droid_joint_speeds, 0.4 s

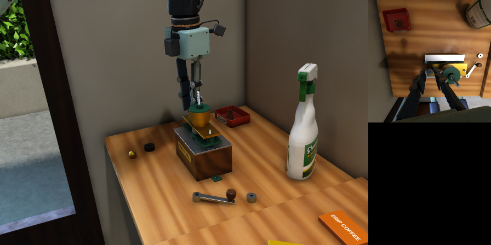R joints 21 44 51 91 -37 63 -149, 549 117 138, -1 0 -100, 14 -99 0, 26. Torso joints 242. Base. Camera 195 -597 466, 38 82 -43, 89 -45 -7

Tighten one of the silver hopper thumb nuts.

[0.05, 0.06, 0.10, 0.01, -0.11, 0.02, -0.55, 0.81, 0.000, 0.000, 0.000, 0.000]
